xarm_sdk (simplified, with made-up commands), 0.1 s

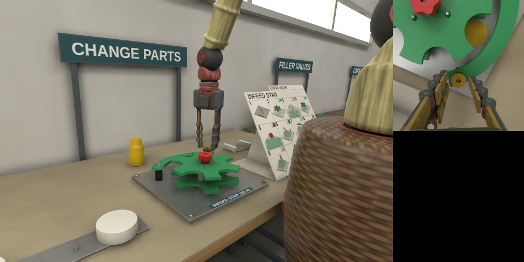R 475 -195 914, -1 0 -100, 100 5 -1, 37. Base. Camera 182 525 1140, 41 -88 -23, -90 -43 2
arm.set_servo_cartesian([475.1, -195.3, 913.7, -179.7, -0.2, 92.7])
arm.set_gripper_position(241)
base.move(0.0, 0.0, 0.0)

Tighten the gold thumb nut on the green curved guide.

arm.set_servo_cartesian([475.1, -194.8, 914.1, -180.1, 0.0, 121.2])
base.move(0.2, 0.0, 0.0)
